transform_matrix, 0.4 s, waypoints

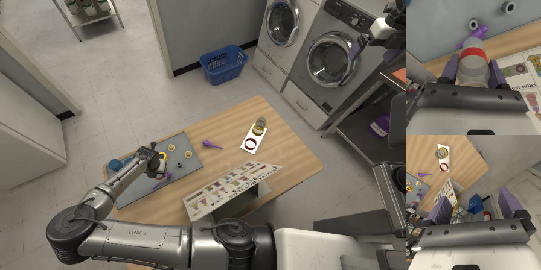R 622 -163 583, 0 0 -100, 0 -100 0, 94. L 295 563 158, -1 0 -100, 4 -100 0, 55. Base. Camera 47 287 1002, 48 10 -87, 13 -99 -4
right matrix: 1.000 0.000 0.000 0.622 0.000 -1.000 0.000 -0.163 0.000 0.000 -1.000 0.583; gripper: 0.094
left matrix: 0.999 0.036 -0.006 0.295 0.036 -0.999 0.005 0.563 -0.006 -0.005 -1.000 0.158; gripper: 0.055
base: 0.000 0.000 0.000

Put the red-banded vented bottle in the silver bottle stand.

right matrix: 1.000 0.000 0.000 0.621 0.000 -1.000 0.000 -0.163 0.000 0.000 -1.000 0.583
left matrix: 0.994 -0.113 -0.003 0.371 -0.113 -0.994 -0.001 0.433 -0.003 0.001 -1.000 0.160; gripper: 0.045
